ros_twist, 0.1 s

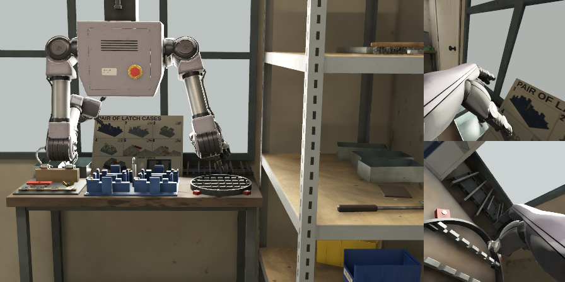R 341 -378 70, 8 -29 -95, 99 -7 10, 11, tips 15 34 125, 22 60 125, 5 60 125, -11 40 66, -27 38 59. L 450 199 256, 75 -25 -61, -46 -86 -22, 96, tips 15 12 123, 26 -105 124, 5 -106 125, -16 -106 122, -40 -102 103. Base. Camera -1863 -237 589, 98 -4 -18, -4 -100 1

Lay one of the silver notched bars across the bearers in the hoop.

right_twist: {linear: {x: 0.090, y: -0.034, z: 0.005}, angular: {x: 0.29, y: -0.26, z: -0.60}}
right_gripper: {position: 0.011}
right_thumb: {thumb_x: 0.000, thumb_y: 0.000, thumb_z: 0.000}
right_index: {index_x: 0.000, index_y: 0.000, index_z: 0.000}
right_middle: {middle_x: 0.000, middle_y: 0.000, middle_z: 0.000}
right_ring: {ring_x: 0.000, ring_y: 0.000, ring_z: 0.000}
right_little: {little_x: 0.000, little_y: 0.000, little_z: 0.000}
left_twist: {linear: {x: 0.000, y: 0.000, z: 0.000}, angular: {x: 0.00, y: 0.00, z: 0.00}}
left_gripper: {position: 0.096}
left_thumb: {thumb_x: 0.000, thumb_y: 0.000, thumb_z: 0.000}
left_index: {index_x: 0.000, index_y: 0.000, index_z: 0.000}
left_middle: {middle_x: 0.000, middle_y: 0.000, middle_z: 0.000}
left_ring: {ring_x: 0.000, ring_y: 0.000, ring_z: 0.000}
left_little: {little_x: 0.000, little_y: 0.000, little_z: 0.000}
cmd_vel: {linear: {x: 0.000, y: 0.000}, angular: {z: 0.00}}
